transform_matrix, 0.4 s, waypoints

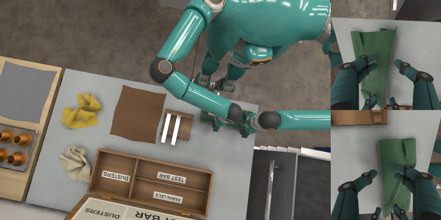R 423 -72 897, -1 0 -100, -100 0 1, 39, tips 0 -29 145, 12 27 146, -12 27 146. L 426 65 897, -1 0 -100, 100 -1 -1, 38, tips 0 28 145, 12 -27 146, -12 -27 146. Base. Camera 577 -295 1804, -16 -3 -99, -20 98 0
right matrix: -0.002 -1.000 -0.009 0.423 -1.000 0.002 -0.001 -0.072 0.001 0.009 -1.000 0.897; gripper: 0.039; thumb: 0.000 -0.029 0.145; index: 0.012 0.027 0.146; middle: -0.012 0.027 0.146
left matrix: 0.005 1.000 -0.005 0.426 1.000 -0.005 0.000 0.065 0.000 -0.005 -1.000 0.897; gripper: 0.038; thumb: 0.000 0.028 0.145; index: 0.012 -0.027 0.146; middle: -0.012 -0.027 0.146
base: 0.000 0.000 0.000

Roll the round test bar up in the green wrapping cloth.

right matrix: -0.002 -1.000 -0.008 0.424 -1.000 0.002 0.000 -0.070 0.000 0.008 -1.000 0.868; middle: -0.012 0.028 0.146
left matrix: -0.003 1.000 0.005 0.425 1.000 0.003 -0.007 0.065 -0.007 0.005 -1.000 0.869; thumb: 0.000 0.029 0.145
